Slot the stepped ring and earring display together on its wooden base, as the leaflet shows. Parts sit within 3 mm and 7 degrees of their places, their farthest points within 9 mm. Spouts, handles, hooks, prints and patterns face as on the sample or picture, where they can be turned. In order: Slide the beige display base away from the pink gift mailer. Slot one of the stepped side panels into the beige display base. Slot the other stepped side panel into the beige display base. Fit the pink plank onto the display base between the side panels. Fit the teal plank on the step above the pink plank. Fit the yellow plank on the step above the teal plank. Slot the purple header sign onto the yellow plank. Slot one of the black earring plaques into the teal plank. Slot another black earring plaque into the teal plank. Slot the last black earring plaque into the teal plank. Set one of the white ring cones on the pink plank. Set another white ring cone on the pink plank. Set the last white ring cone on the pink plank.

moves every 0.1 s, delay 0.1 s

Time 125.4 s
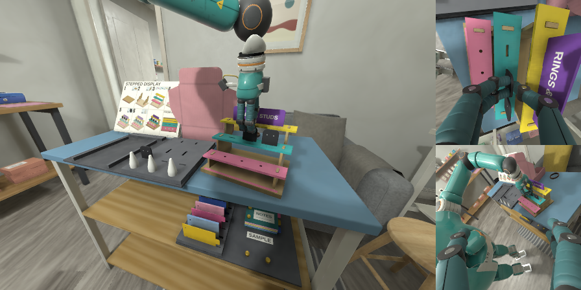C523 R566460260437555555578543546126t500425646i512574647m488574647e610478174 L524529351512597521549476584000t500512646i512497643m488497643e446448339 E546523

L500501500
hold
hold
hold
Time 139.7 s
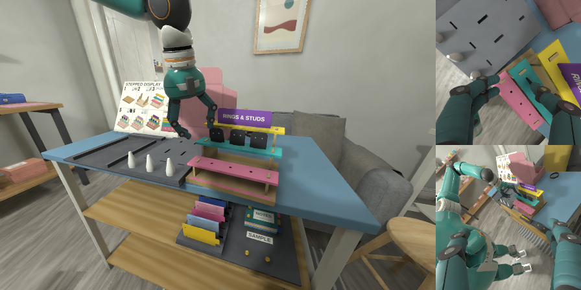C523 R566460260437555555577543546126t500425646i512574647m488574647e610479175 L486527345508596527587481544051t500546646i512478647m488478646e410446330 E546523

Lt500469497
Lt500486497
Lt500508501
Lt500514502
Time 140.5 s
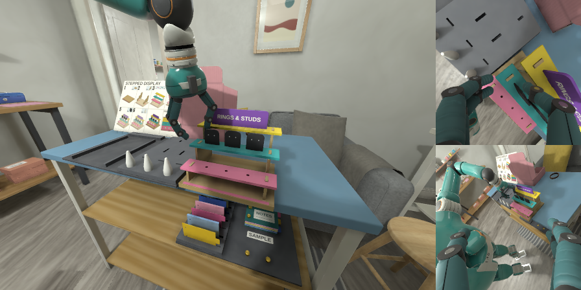C523 R566459261437555555578543546126t500425646i512574647m488574647e610478174 L487527345508596526586480547049t500533646i512467647m488467647e411446329 E546523

hold
hold
hold
hold
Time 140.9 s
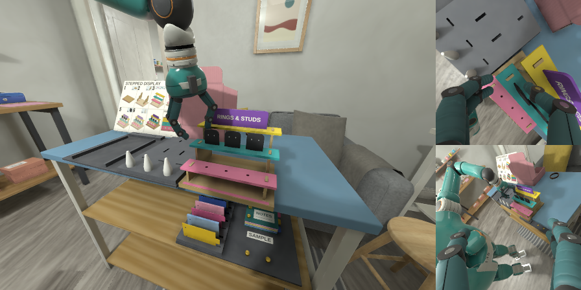C523 R566459260437555555578543546126t500425646i512574647m488574647e610478174 L487527345508596526586480547051t500535646i512467647m488467647e411446329 E546523

hold
hold
hold
hold
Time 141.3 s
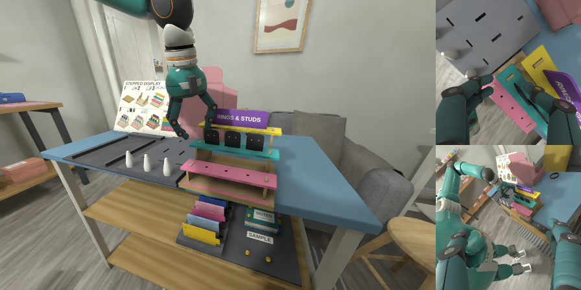C523 R566459261437555555578543546126t500425646i512574647m488574647e610478174 L487527345508596526586480547051t500535646i512467647m488467647e411446329 E546523

hold
hold
hold
hold
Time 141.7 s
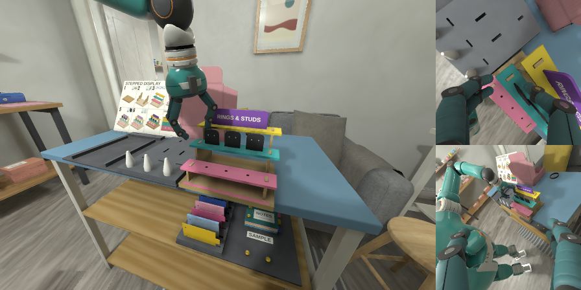C523 R566459261437555555578543546126t500425646i512574647m488574647e610478174 L487527345508596526586480547051t500535646i512467647m488467647e411446329 E546523

hold
hold
hold
hold
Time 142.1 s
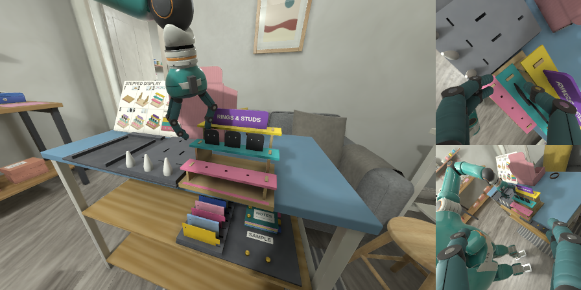C523 R566459261437555555578543546126t500425646i512574647m488574647e610478174 L487527345508596526586480547051t500535646i512467647m488467647e411446329 E546523

hold
hold
hold
hold
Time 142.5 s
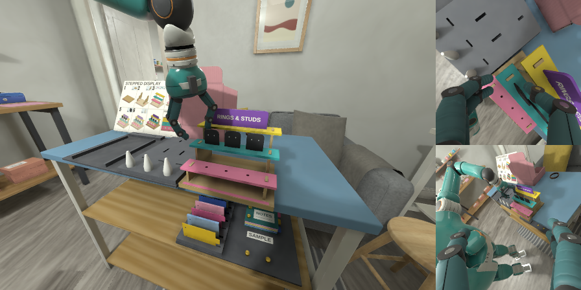C523 R566460261437555555578543546126t500425646i512574647m488574647e610478174 L487527345508596526586480547051t500535646i512467647m488467647e411446329 E546523

hold
hold
hold
hold
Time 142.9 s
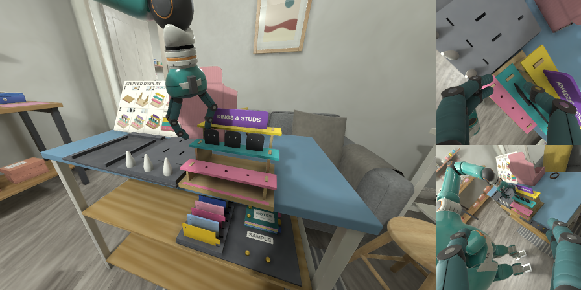C523 R566460261437555555578543546126t500425646i512574647m488574647e610478174 L487527345508596526586480547051t500535646i512467647m488467647e411446329 E546523

hold
hold
hold
hold
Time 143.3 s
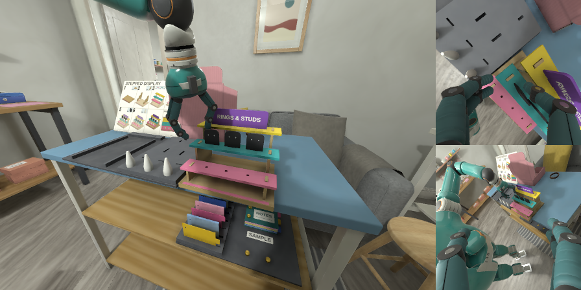C523 R566460261437555555578543546126t500425646i512574647m488574647e610478174 L487527345508596526586480547051t500535646i512467647m488467647e411446330 E546523

hold
hold
hold
hold
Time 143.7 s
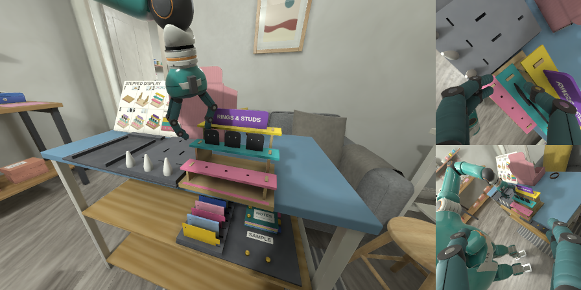C523 R566460261437555555578543546126t500425646i512574647m488574647e610478174 L487527345508596526586480547051t500535646i512467647m488467647e411446330 E546523

hold
hold
hold
hold
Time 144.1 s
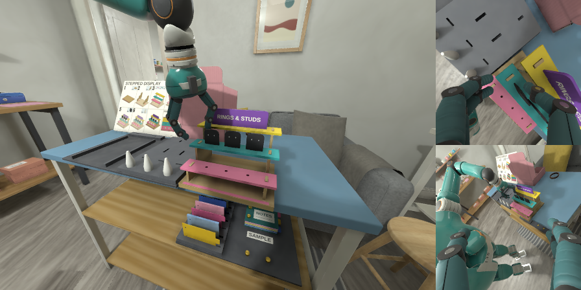C523 R566460261437555555578543546126t500425646i512574647m488574647e610478174 L487527345508596526586480547051t500535646i512467647m488467647e411446330 E546523

hold
hold
L499493500t500498500i500502500m500502500
L499485501t500490500i500510500m500510500
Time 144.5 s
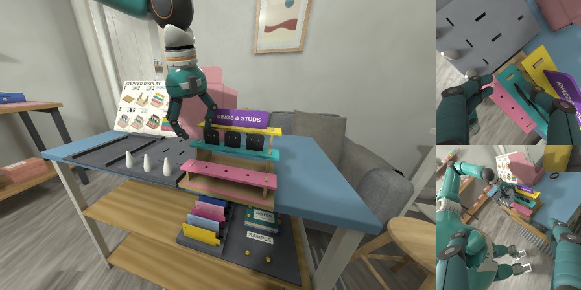C523 R566460261437555555578543546126t500425646i512574647m488574647e610478174 L486527345508596526586480547051t500535646i512467647m488467647e411446329 E546523

L498481501t500496500i500503500m500503500
L498482501t500488497i500509498m500508498
L499489500t500495500i500505500m500505500
Lt500492498i500506499m500506499
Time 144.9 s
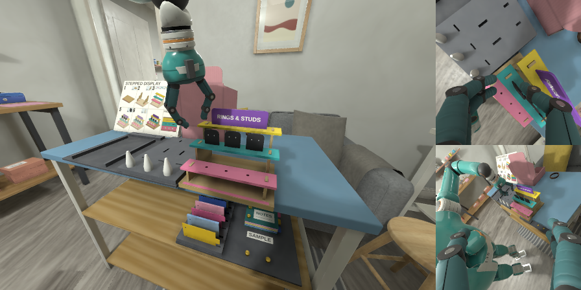C523 R566460261437555555578543546126t500425646i512574647m488574647e610478174 L486519346508596526586480547034t500525645i512474646m488474646e409444328 E546523

Lt500500501i500501501m500501501
Lt500496499i500503499m500503499
Lt500502501i500500501m500500501 B499500500
Lt500497500i500503500m500503500 B490500500
Lt500502501i500499501m500500501 B475500500
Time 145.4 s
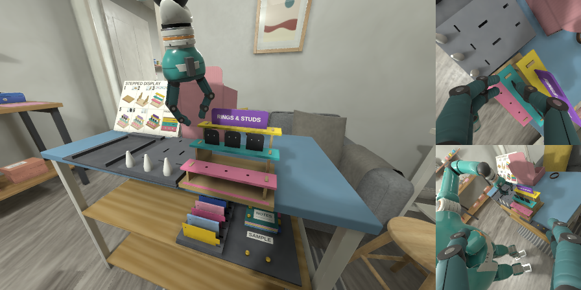C523 R566460261437555555578543546126t500425646i512574647m488574647e610478174 L486519346508596526586480547026t500521644i512478646m488478646e408444327 E546523

B462500501
B458500501
Lm500499500 B465500501
B481500500
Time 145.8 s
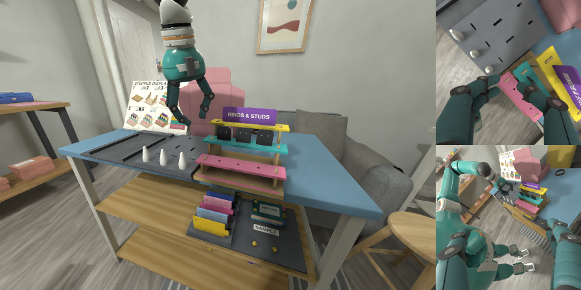C523 R566459260437555555578543546126t500425646i512574647m488574647e611478175 L486519346508596526586480547028t500523645i512478647m488478647e409444328 E546523

L504503504
hold
hold
hold
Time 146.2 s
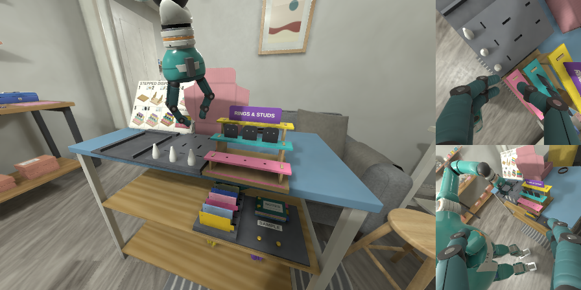C523 R567460261437555555578543546126t500425646i512574647m488574647e610478174 L486519346508596526586480547028t500523645i512478647m488478647e408444327 E546523

hold
hold
hold
L504505497500501501500
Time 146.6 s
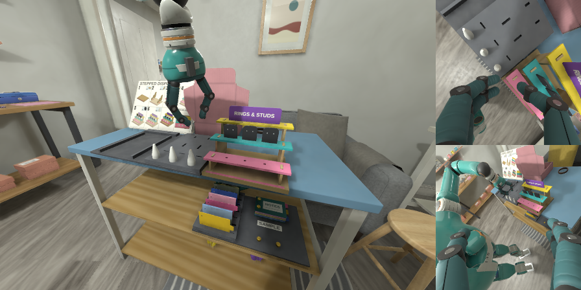C523 R566460261437555555578543546126t500425646i512574647m488574647e611478174 L486519346508596526586480547028t500523645i512478647m488477647e409444328 E546523

L506509493500503502500
L508513490500507504500
L510516489500509506500
L513519487500512508500
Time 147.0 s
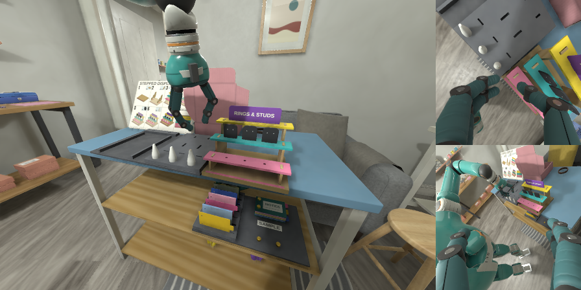C523 R566460261437555555578543546126t500425646i512574647m488574647e610478174 L488522343506596526589483542028t500523645i512478647m488477647e413445330 E546523

L514521486500514509500
L514523485500514509500
L513524486500514509500
L511525488499515510500
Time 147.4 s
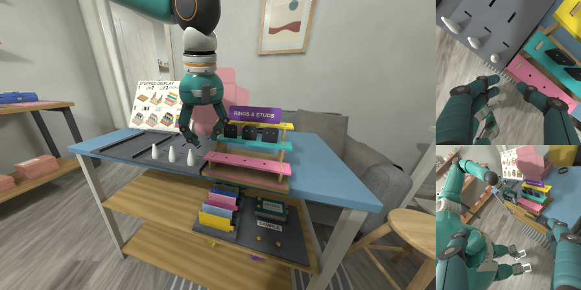C523 R566460261437555555578543546126t500425646i512574647m488574647e610478174 L494531337499597525597495525028t500523645i512478647m488477647e426448336 E546523

L510526490499515510500e536510508
L509528491500514509500e534511507
L507530493500512507500e529514505
L503531495500507505500
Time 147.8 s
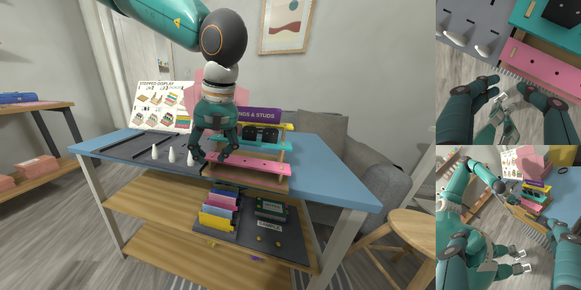C523 R566460261437555555578543546126t500425646i512574647m488574647e610478174 L498543332490596526600509503028t500523645i512478647m488477647e441453340 E546523

L502525498
L500521498
L501513500
L502506504
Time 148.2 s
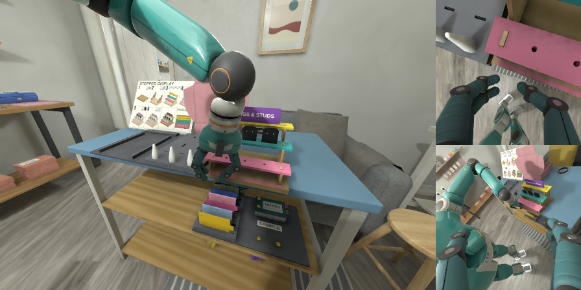C523 R566460261437555555578543546126t500425646i512574647m488574647e610478174 L499555331487596527599514497028t500523645i512478647m488477647e448459341 E546523

L503502508
L504500511
L505500513
L507500517
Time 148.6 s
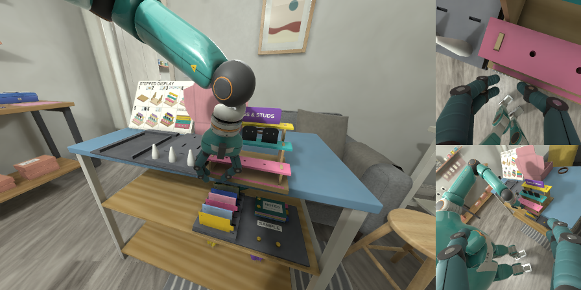C523 R566460261437555555578543546126t500425646i512574647m488574647e610478174 L500556334487596526599514497028t500523645i512478647m488477647e448460341 E546523

L508500520t500501500
L508500521
L508500521
L507500518t500502501
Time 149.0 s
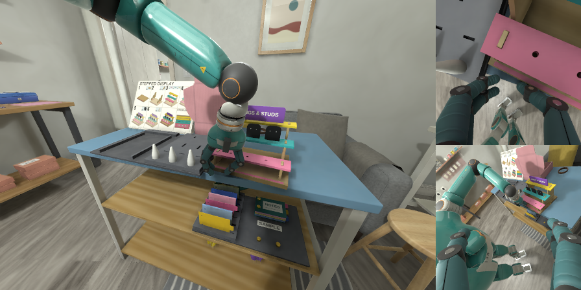C523 R566460261437555555578543546126t500425646i512574647m488574647e610478174 L503556342488596526599514497028t500523645i512478647m488477647e449461341 E546523

L505500513
L502499505
L499498497
L497493493e498492500
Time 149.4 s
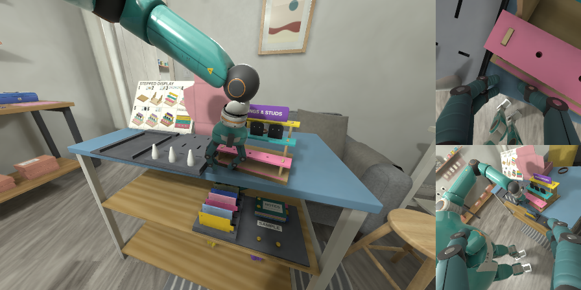C523 R566460261437555555578543546126t500425646i512574647m488574647e610478174 L505556347488596526599514497029t500524646i512478647m488477647e449461341 E546523

L497489492t500500499
L498492495
Lt500499500
R500500500
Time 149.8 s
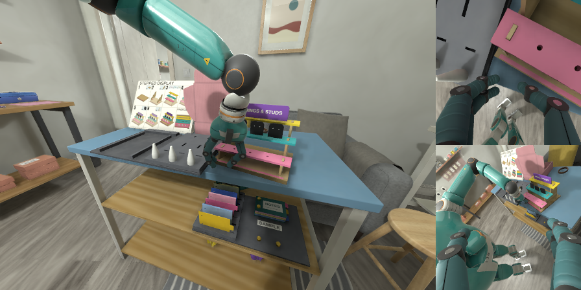C523 R566459261437555555578543546126t500425646i512574647m488574647e611478174 L504552345488596527599513497029t500524645i512478647m488477647e448458341 E546523

hold
L500499500t500496500i500505500m500504500
L500492500t500495500m500505500
L500484500i500505500m500505500
L501476501500497498500t500495498i500503499m500503499
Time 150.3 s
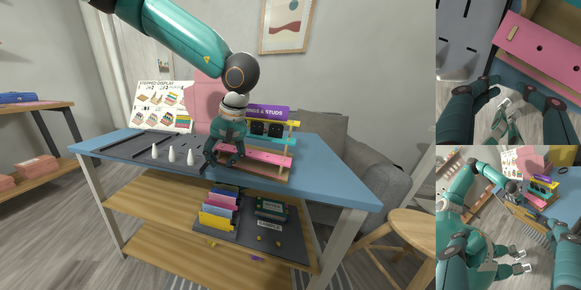C523 R566459261437555555578543546126t500425646i512574647m488574647e611478174 L504551345488596527599514497023t500521646i512481647m488480647e448457341 E546523

L502473503500493496500t500499500i500501500m500502500
L502474505500489493500m500501500
L502479505500486491500
L503482506501484490500
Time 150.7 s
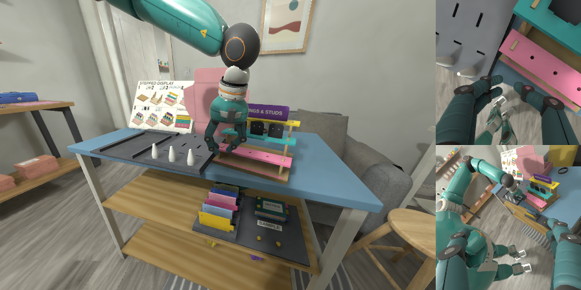C523 R566459260437555555578543546126t500425646i512574647m488574647e611478174 L505541345490596526600509504018t500518645i512483646m488483646e443452340 E546523

L504483507501484491500
L505484509500484491500
L506485510500484490500
L506486511501484490500
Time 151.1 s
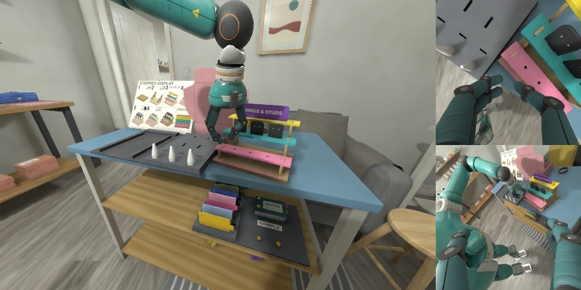C523 R566459260437555555578543546126t500425646i512574647m488574647e611478174 L507533349499597525595493530018t500518646i512483647m488483646e437450339 E546523

L506486512501484491500e495493497
L507488513500484491500
L509489514500484490500
L508492514501484491500
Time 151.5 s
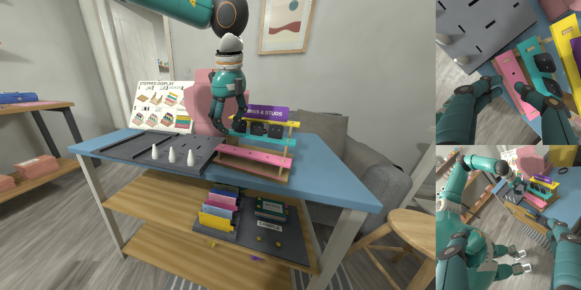C523 R566460260437555555578543546126t500425646i512574647m488574647e610478174 L509528353506596526585482549018t500518646i512483647m488483646e434448338 E546523

L509490515501485490500
L508490514501485490500
L508491514501484491500
L508492514501485492500
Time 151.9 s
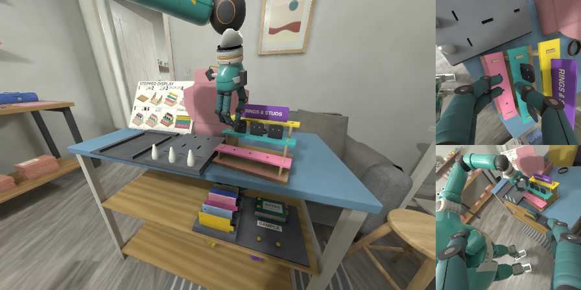C523 R566460260437555555578543546126t500425646i512574647m488574647e610479174 L514523360514595529566469569018t500518646i512483647m488483646e433448338 E546523

L508492513500487492500
L508492514500491494500
L507493513501495497500
L506501509
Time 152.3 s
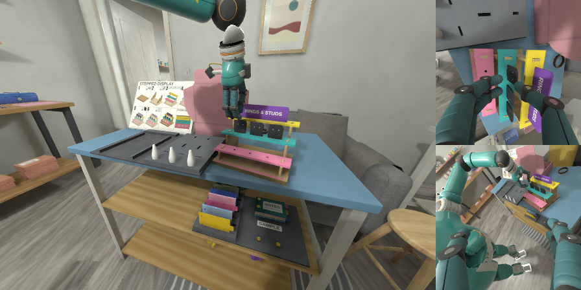C523 R566460260437555555578543546126t500425646i512574647m488574647e610479174 L517519366519593533547462580018t500518646i512483647m488483646e434448338 E546523

L503507504
L501507501
hold
L500500500
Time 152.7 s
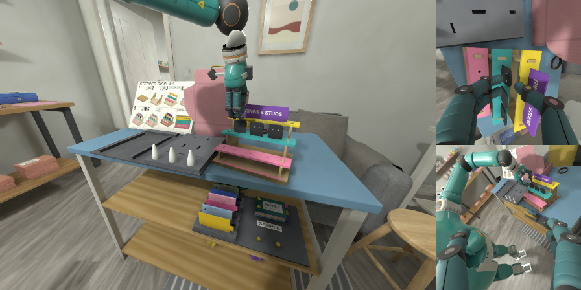C523 R566460260437555555578543546126t500425646i512574647m488574647e610479174 L519521369519592534546462580018t500518646i512483647m488483646e435449339 E546523

hold
Lt500502500i500508500m500507500
hold
hold
hold
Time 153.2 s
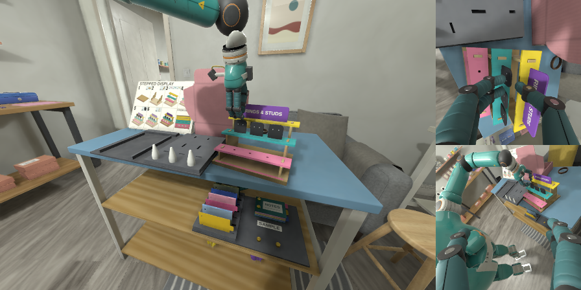C523 R566460260437555555578543546126t500425646i512574647m488574647e610479174 L519521369519592534546461580015t500520646i512487647m488487647e436449339 E546523

Li500501500
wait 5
L502506505495500502500
L504511508491500504500
L504515506493500503500
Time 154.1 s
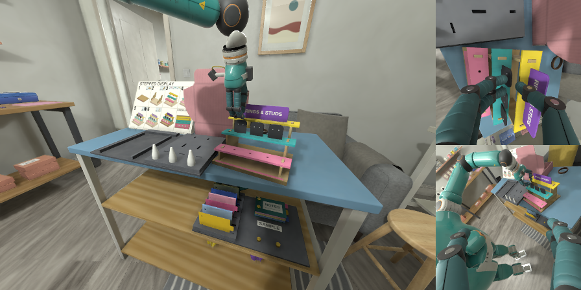C523 R566460260437555555578543546126t500425646i512574647m488574647e610479174 L519522369518593531546464581013t500520646i512490647m488490646e437450339 E546523

L502515502e508503502
L499512499498500501500
L499507498497500502500
L499503499
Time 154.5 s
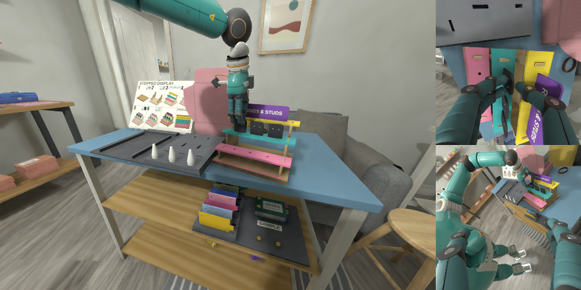C523 R566460261437555555578543546126t500425646i512574647m488574647e611478174 L520527370515596524547472583013t500520646i512490647m488490646e441451340 E546523

hold
hold
hold
hold
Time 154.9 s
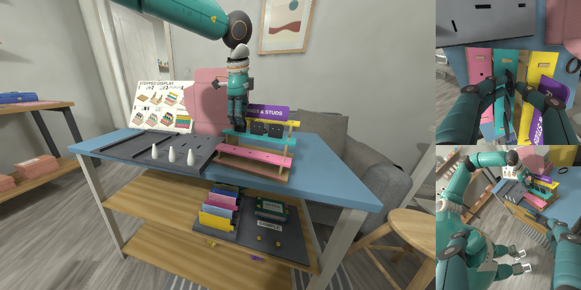C523 R566459260437555555578543546126t500425646i512574647m488574647e610478174 L520528370513596523548474584013t500520646i512490647m488490646e441452340 E546523

Lt500485498i500511495m500512494
Li500512494m500513494
Lt500486497i500511494m500512494
Lt500484495i500511494m500513493
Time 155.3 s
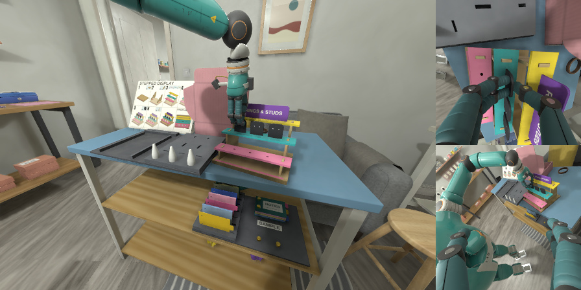C523 R566459261437555555578543546126t500425646i512574647m488574647e610478174 L520528370513596523548474584000t500513646i512495645m488496644e441452340 E546523

Lt500482493i500514492m500514492
hold
Li500515492
Li500514492
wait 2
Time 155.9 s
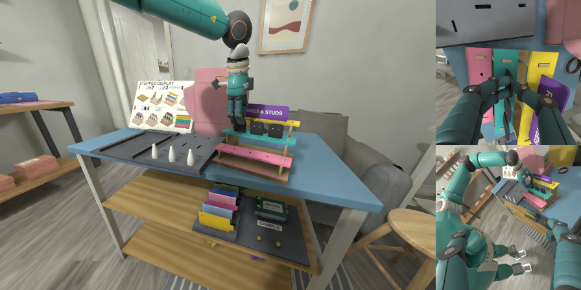C523 R566459261437555555578543546126t500425646i512574647m488574647e610478174 L520528370513596523548474584000t500512646i512496644m488497643e441452340 E546523

L500496500
L500492500
L500490500
L500491500
hold
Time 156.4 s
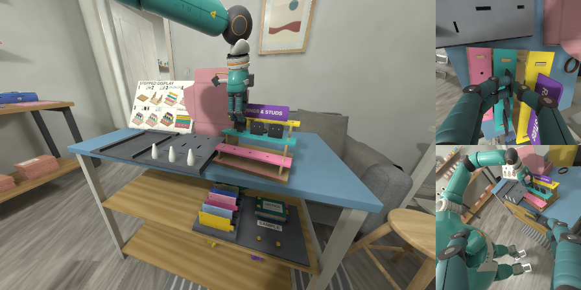C523 R566459260437555555578543546126t500425646i512574647m488574647e610478174 L520526370513596523548474584000t500512646i512496644m488497643e441451340 E546523

hold
L500500501
hold
hold
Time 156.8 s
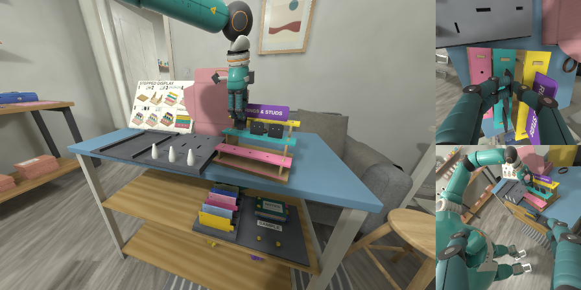C523 R566459261437555555578543546126t500425646i512574647m488574647e610478174 L520524370513596523548474584000t500512646i512496644m488497643e441450340 E546523

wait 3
L500502500499500500500
L501504499498500501500
L501505499
L500504500
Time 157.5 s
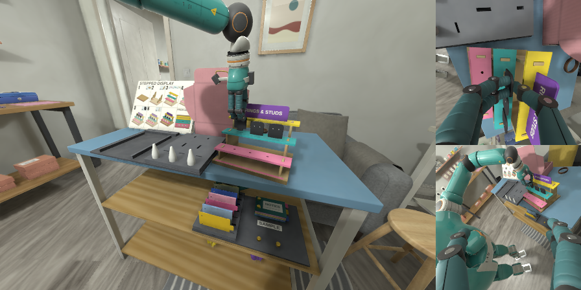C523 R566459260437555555578543546126t500425646i512574647m488574647e611478174 L520525370513597522548474584000t500512646i512496644m488497643e441451340 E546523

L500504500
L500505500
L500505500
L500505500
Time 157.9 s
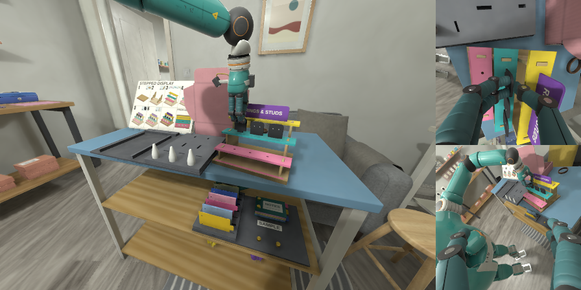C523 R566459260437555555578543546126t500425646i512574647m488574647e611478174 L520527370513597521548475584000t500512646i512496644m488497643e442451340 E546523

L500505500
L500505500
hold
hold
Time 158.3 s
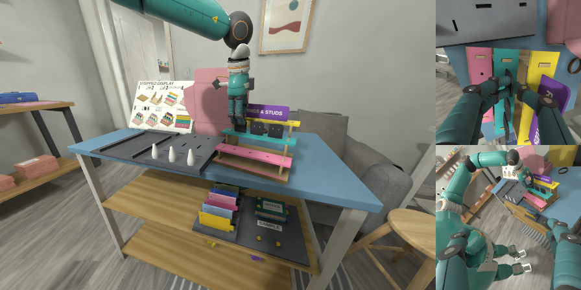C523 R566459260437555555578543546126t500425646i512574647m488574647e611478174 L520528370513597521548475584000t500512646i512497643m488497643e442452340 E546523

hold
hold
L500503500500500500500
hold
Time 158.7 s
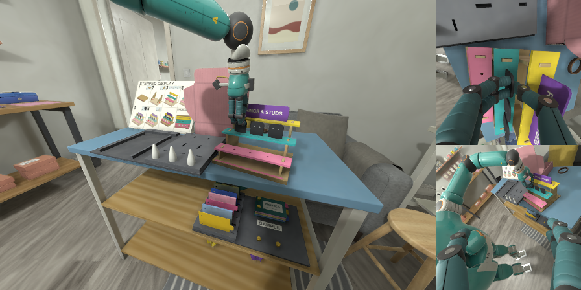C523 R566460261437555555578543546126t500425646i512574647m488574647e611478174 L520528370513597521548475584000t500512647i512497643m488497643e442452340 E546523

hold
Lt500487495i500510495m500510495
Lt500495498i500503498m500503498
Lt500501500i500499500m500499500
Lt500502499i500498500m500498500
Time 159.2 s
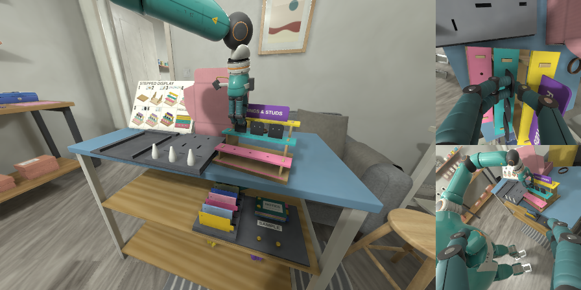C523 R566459261437555555578543546126t500425646i512574647m488574647e611478174 L520529370513597522548475584000t500513647i512497643m488497643e442452340 E546523

Lt500503500i500496501m500496501
Lt500503500i500495501m500495501
Lt500504499i500491502m500491502
Lt500503499i500491502m500492503
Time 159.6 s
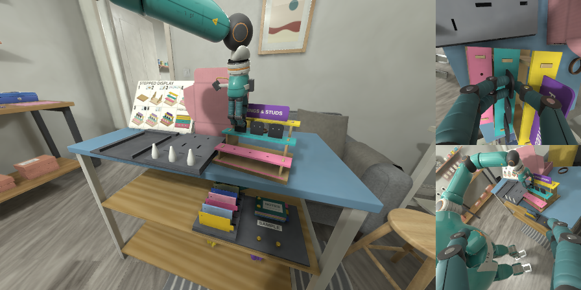C523 R566459261437555555578543546126t500425646i512574647m488574647e611478174 L520529370513597521548475584006t500516647i512494643m488494643e442452340 E546523

Lt500501499i500493502m500493503
Li500495502m500495502
hold
hold
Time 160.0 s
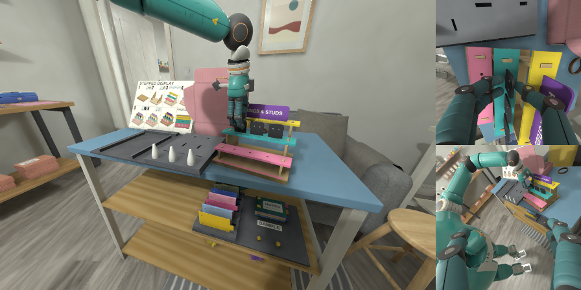C523 R566459260437555555578543546126t500425646i512574647m488574647e610478174 L520529370513597521548475584017t500519646i512485646m488485646e442452340 E546523

hold
hold
Lm500499500
hold
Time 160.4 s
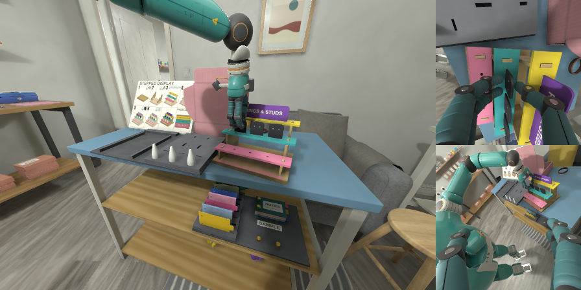C523 R566459260437555555578543546126t500425646i512574647m488574647e611478174 L520529370513597521548475584018t500519646i512484647m488484646e442452340 E546523

hold
hold
hold
hold
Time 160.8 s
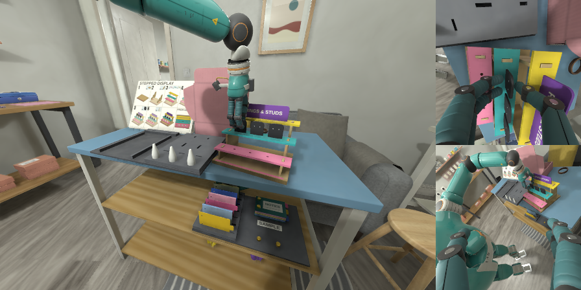C523 R566459260437555555578543546126t500425646i512574647m488574647e610478174 L520529370513597521548475584018t500519646i512484647m488483646e442452340 E546523

L500492500t500501500i500498500m500498500
L499483500t500505500i500494500m500495500
L497475499m500495500
L495474497
